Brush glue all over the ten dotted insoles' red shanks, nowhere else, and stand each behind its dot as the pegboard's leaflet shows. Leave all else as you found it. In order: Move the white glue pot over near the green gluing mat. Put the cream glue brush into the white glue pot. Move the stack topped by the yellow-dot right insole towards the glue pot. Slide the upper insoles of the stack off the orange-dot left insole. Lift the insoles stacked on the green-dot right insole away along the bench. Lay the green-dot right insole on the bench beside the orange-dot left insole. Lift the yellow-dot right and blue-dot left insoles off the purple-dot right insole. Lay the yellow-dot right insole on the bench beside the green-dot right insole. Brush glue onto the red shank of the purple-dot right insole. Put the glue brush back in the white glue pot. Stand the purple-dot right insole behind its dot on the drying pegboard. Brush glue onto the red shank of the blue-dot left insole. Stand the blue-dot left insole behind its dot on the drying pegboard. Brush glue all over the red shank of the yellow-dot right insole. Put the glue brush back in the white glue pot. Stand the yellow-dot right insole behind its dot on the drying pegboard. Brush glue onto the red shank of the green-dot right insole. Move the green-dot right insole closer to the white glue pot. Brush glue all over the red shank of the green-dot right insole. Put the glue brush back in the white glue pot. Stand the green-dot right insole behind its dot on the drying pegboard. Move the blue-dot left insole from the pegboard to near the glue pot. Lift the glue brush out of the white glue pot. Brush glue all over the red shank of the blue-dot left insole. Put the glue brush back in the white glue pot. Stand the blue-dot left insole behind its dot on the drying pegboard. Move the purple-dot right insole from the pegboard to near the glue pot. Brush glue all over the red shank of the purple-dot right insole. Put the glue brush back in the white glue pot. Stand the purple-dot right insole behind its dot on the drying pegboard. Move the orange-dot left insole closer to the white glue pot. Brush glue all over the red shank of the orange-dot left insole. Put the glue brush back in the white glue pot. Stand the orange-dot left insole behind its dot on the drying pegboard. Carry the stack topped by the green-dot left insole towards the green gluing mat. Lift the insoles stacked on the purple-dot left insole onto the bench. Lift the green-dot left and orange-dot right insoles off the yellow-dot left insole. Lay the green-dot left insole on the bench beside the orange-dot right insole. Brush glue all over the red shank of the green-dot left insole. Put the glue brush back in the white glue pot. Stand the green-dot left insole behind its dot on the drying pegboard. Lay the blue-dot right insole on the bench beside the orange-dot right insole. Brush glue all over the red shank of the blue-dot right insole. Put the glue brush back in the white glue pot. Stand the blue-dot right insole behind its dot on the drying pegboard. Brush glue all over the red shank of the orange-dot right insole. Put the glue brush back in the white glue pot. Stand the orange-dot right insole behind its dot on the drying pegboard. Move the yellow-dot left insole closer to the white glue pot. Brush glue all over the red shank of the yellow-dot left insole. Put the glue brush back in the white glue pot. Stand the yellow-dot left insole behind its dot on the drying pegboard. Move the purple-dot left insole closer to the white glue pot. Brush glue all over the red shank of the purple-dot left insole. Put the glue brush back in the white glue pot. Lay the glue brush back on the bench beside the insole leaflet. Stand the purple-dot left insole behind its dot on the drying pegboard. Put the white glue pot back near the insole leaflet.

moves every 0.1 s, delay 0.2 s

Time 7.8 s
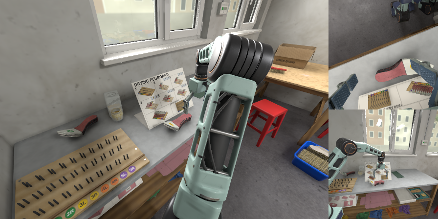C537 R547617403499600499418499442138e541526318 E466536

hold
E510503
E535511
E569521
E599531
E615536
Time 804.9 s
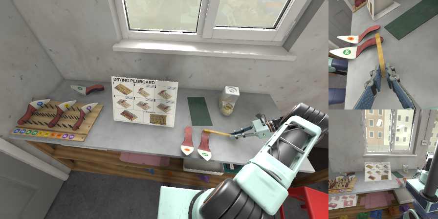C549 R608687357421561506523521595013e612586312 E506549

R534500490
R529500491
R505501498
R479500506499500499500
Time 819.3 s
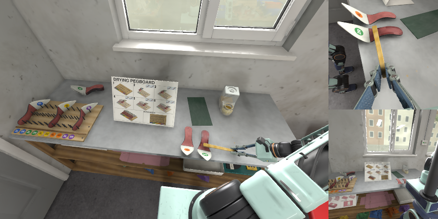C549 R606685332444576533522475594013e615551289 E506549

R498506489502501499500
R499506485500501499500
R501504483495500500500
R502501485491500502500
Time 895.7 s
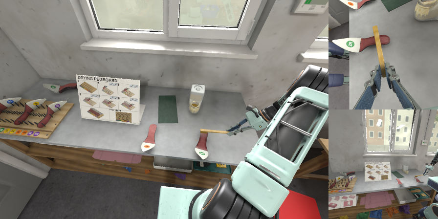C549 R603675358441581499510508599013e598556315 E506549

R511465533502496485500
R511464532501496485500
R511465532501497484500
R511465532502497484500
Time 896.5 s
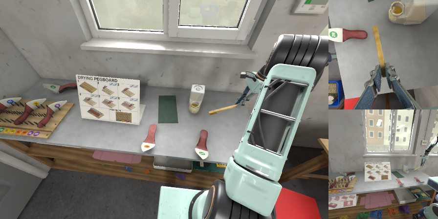C549 R612643386484599499502501600013e575541320 E506549

R507475523500498489500
R505485515500499493500
R504493507501499496500
R501498502
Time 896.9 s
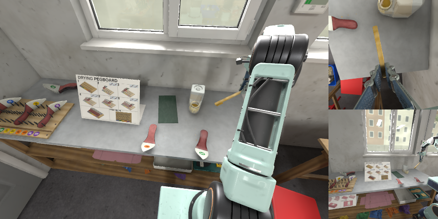C549 R616629398504600500496500600013e569543324 E506549

hold
hold
hold
B500503500
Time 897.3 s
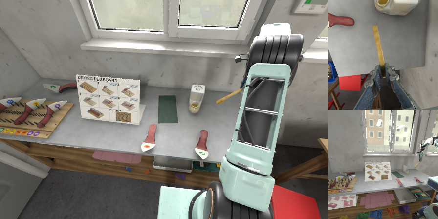C549 R617628400508600501496500600013e567543325 E506549

B500508500
B500514500
B500520500
B500525500
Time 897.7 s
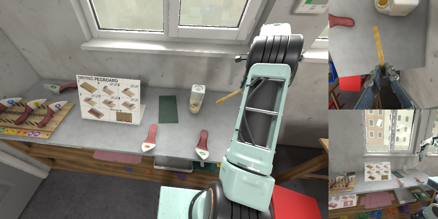C549 R616628400508600501496500600013e567544325 E506549

B500529500
B499532499
B499533499
B500535500
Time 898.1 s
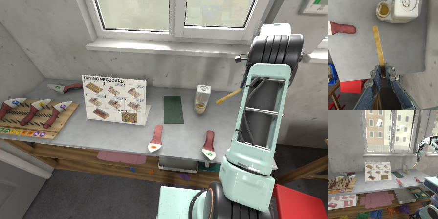C549 R617628400508600501496500600013e567544325 E506549

B500535500
B500534500
B500531500
B500528500
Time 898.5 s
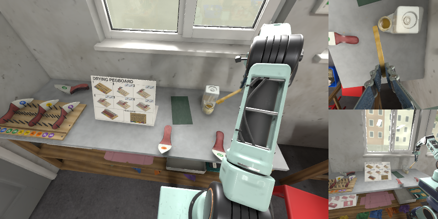C549 R617628400508600501496500600013e568543324 E506549

B499524500
B499520500
B500515500
B500509500
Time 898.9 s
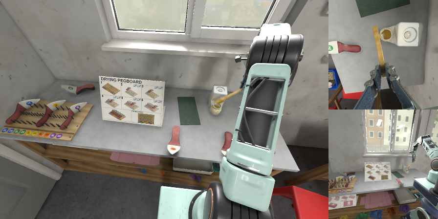C549 R617628400508600501496500600013e566543324 E506549

hold
hold
hold
hold
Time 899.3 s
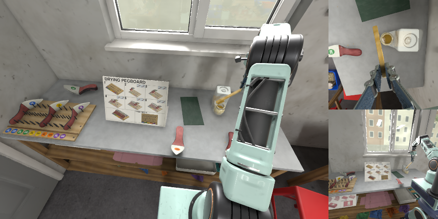C549 R617628400508600501496500600013e568543325 E506549

R499500501500500499500
R499500504500500495500
R498500507500500490500
R496499510500500485500
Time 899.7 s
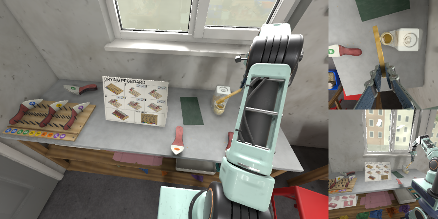C549 R617628400508600501496500600013e567543325 E506549

R495499512500500482500
R495500513500500481500
R495501514500500481500
R495503513500500482500
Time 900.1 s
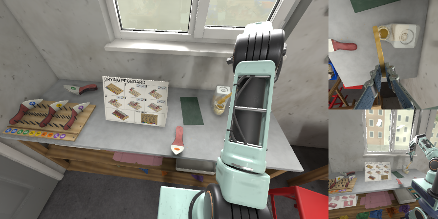C549 R616628404525597501496500600013e557542327 E506549

R494507511500500485500
R495516506500500491500
R496523502
R499524500500499502500
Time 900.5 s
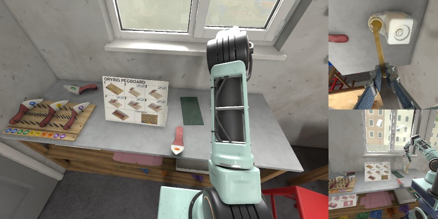C549 R613629410552585501496501600013e543546330 E506549

R500524500500499505500
R502523500501500506500
R503522500500500507500
R505519500500500507500
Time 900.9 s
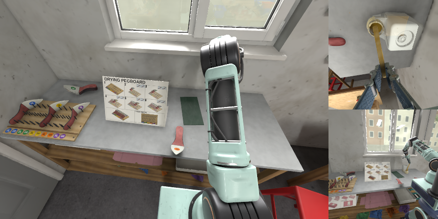C549 R612640410552586501495501600013e543550333 E506549

R506516500500500508500
R508513500500500508500
R509511500500500508500
R509510501500500508500
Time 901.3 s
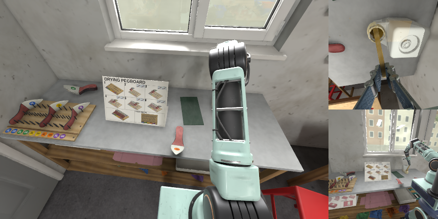C549 R614648410543590501495501600013e550554334 E506549

R509508500500500508500
R508508500500500508500
R507506500501499506500
R504504500501500503500
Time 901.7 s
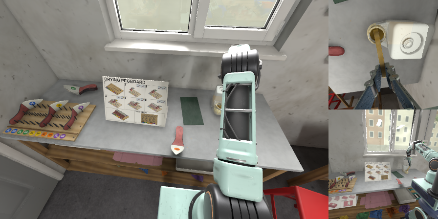C549 R618653410531595500496501600013e560558335 E506549

R501501500500500501527
hold
R500500500
hold
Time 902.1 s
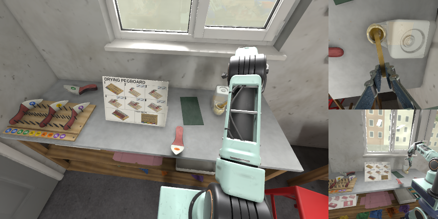C549 R620654411525597501495500600013e564560335 E506549

hold
hold
hold
hold
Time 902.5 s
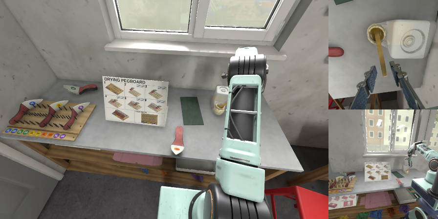C549 R620655411525597501495500600040e564560335 E506549

hold
hold
R500499500
R498491500
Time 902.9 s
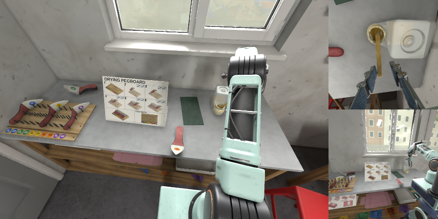C549 R620654411525597501495500600040e564560335 E506549

R495482497501500501488
R494477484504499504500
R494478468508498509500
R496485452512497514500
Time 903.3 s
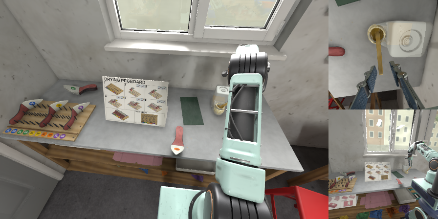C549 R619652410525597501495500600040e563557334 E506549

R496495443514496516500
R496503439515496517500
R496506439515496518500
R497509441515496518500
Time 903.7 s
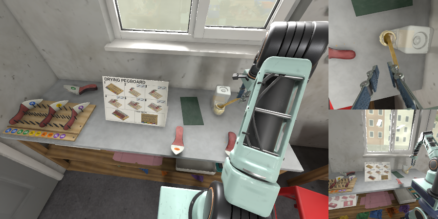C549 R617644391507598518492482598028e569532314 E506549

R498512442514496517500
R498515442514496517500
R497519442515496518500e546515454
R497523440516496519500e549525455
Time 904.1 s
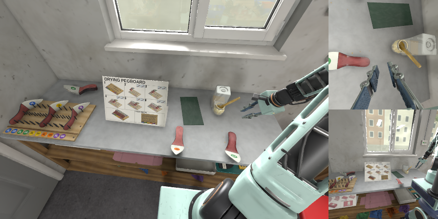C549 R616648365482590539495459591028e587524289 E506549

R497524441515496518500e550534455
R498527443515496517500
R498530443514496517500
R498532446513496516500
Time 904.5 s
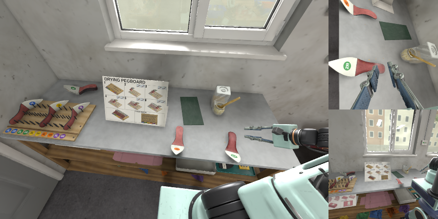C549 R614657339458571556503440580028e607533269 E506549

R497533449512496514500
R497529459510497511500
R498521473506498508500
R499512486502499504500
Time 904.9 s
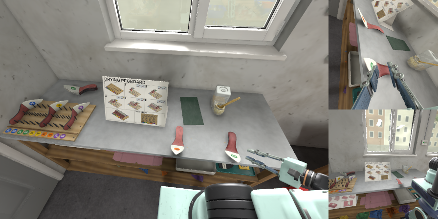C549 R614670315440546566515426566028e626557252 E506549

hold
hold
R499501501500500500497
R498505504
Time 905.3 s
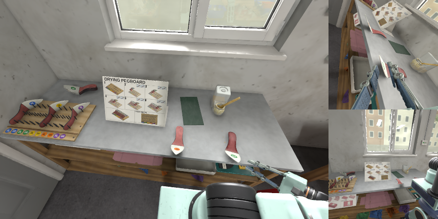C549 R614676308436537567520424561028e629568247 E506549

R496509508500499500500
R493512513500498500500
R491514516500498500500
R489512516
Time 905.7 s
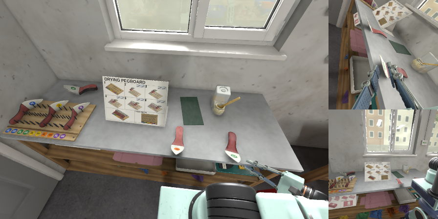C549 R613678310435537567520424562025e630570248 E506549

R488509514
R488507512
R491505509
R496503505
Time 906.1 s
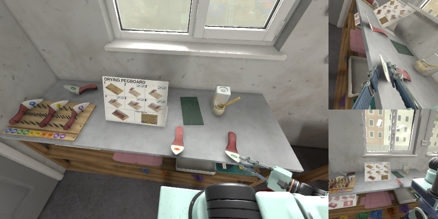C549 R608683316434537565519424562025e631574252 E506549

hold
R500500500
R500500500500500499475
hold
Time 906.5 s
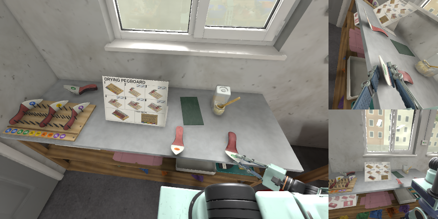C549 R605685319434537565519424562025e632575253 E506549

R500500500500500500500
hold
hold
hold
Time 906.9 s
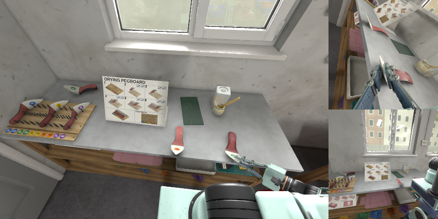C549 R605685319434537565518424562006e632575253 E506549

hold
hold
hold
R500490500
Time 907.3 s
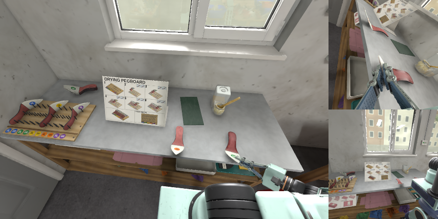C549 R605685319434537565519424562003e632575253 E506549

R500478500
R500462500
R500448500
R500440500
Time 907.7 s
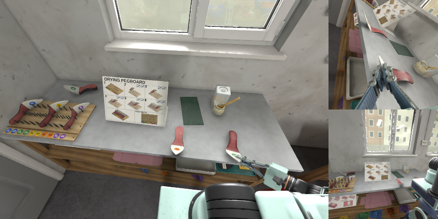C549 R605680319434538566518424562003e630570253 E506549

R499443500
R499456500
R499471500
R500486500
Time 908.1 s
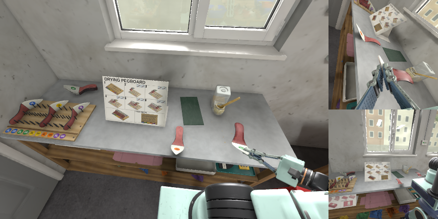C549 R605656319435538566518424562003e621549252 E506549

hold
hold
hold
hold
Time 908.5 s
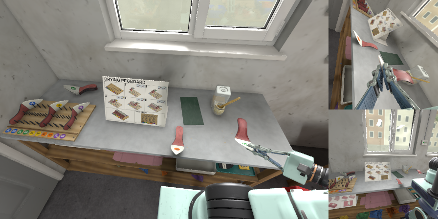C549 R605648319434537565518424562003e618543252 E506549

hold
B500503500
B500505500
B500507500
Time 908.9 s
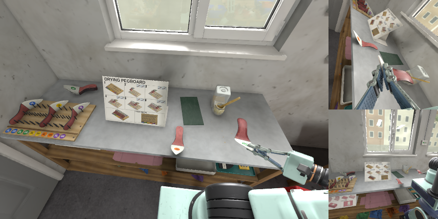C549 R605649319434537565519424562003e618544252 E506549

B500509500
B500511500
B500513500
B500515500
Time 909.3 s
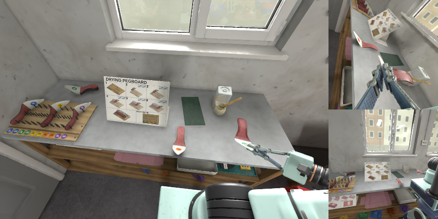C549 R605649319434537565519424562003e618544252 E506549

B500517500
B500518500
B500520500
B500522500
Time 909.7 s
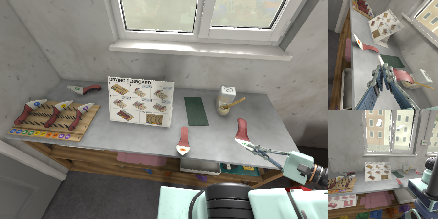C549 R605649319434537565519424562003e617544252 E506549

B500524500
B500525500
B500526500
B500528500
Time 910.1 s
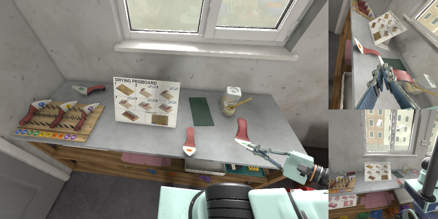C549 R605649319434537565519424562003e618544252 E506549

B500530500
B500531500
B500532500
B500533500
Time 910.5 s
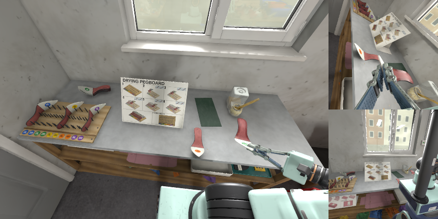C549 R605649319434537565519424562003e618544252 E506549

B500535500
B500535500
B500536500
B500537500
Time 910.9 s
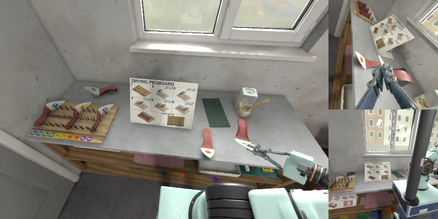C549 R605649319434537565519424562003e616544252 E506549

B501538499
B501539499
B500539500
B499539500
